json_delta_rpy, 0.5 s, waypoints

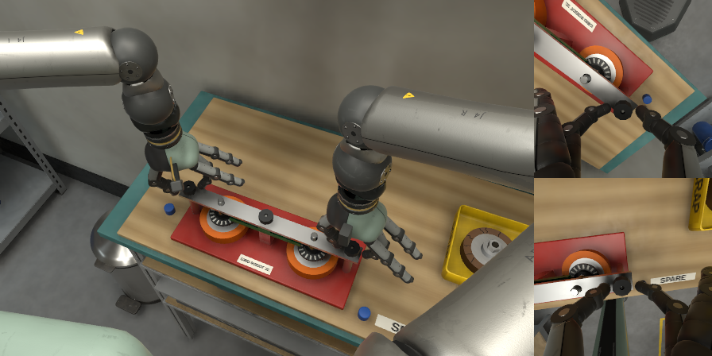R 452 -295 124, -2 -7 -100, -30 -95 7, 35, tips 0 -27 145, 23 102 129, 0 25 146, -23 101 131. L 538 24 124, 1 -7 -100, -33 94 -7, 35, tips 0 27 144, 23 -100 131, 0 -25 146, -23 -102 129. Base. Camera 80 -229 838, 57 12 -82, 16 -99 -4

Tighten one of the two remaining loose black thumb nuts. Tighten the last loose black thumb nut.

{"right": {"position": {"x": 0.1, "y": -0.1, "z": 0.6}, "rotation": {"roll": -0.1, "pitch": -0.5, "yaw": 61.4}, "index": {"index_x": 0.0, "index_y": -0.1, "index_z": 0.1}, "middle": {"middle_x": 0.0, "middle_y": -0.1, "middle_z": 0.1}, "ring": {"ring_x": 0.0, "ring_y": 3.0, "ring_z": -3.0}}, "left": {"position": {"x": 0.8, "y": -0.4, "z": 0.5}, "rotation": {"roll": 0.5, "pitch": -0.3, "yaw": 59.9}, "thumb": {"thumb_x": 0.0, "thumb_y": 0.6, "thumb_z": -0.1}, "index": {"index_x": 0.0, "index_y": -3.3, "index_z": -3.2}, "middle": {"middle_x": 0.0, "middle_y": 0.5, "middle_z": 0.4}, "ring": {"ring_x": 0.0, "ring_y": 0.3, "ring_z": 0.4}}}
